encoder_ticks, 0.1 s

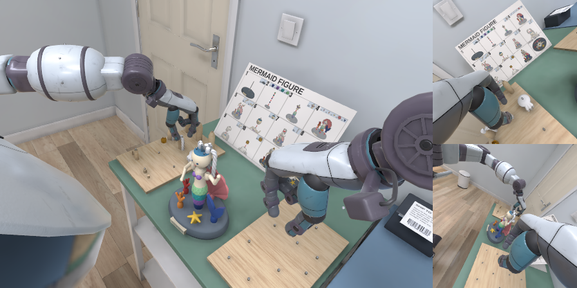R joints 150 55 -89 128 117 -62 -4, 518 -58 272, 0 -2 -100, 19 98 -2, 8, tips 21 38 153, 23 78 155, 9 54 92. L joints 131 85 -94 119 76 -55 26, 678 419 92, 3 -2 -100, -97 22 -4, 10, tips 21 -36 154, 24 -80 155, 8 -54 92. Torso joints 290. Camera 239 -167 609, 57 56 -60, 74 -67 8
3754,2676,1040,3508,3376,1342,1998,8,21,38,153,23,78,155,9,54,92,3541,3014,977,3399,2907,1426,2342,10,21,-36,154,24,-80,155,8,-54,92,290

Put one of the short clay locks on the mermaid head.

3754,2676,1041,3508,3377,1342,1998,8,21,38,153,23,78,155,9,54,92,3545,3007,957,3396,2860,1411,2410,11,21,-36,154,23,-80,155,8,-54,92,290
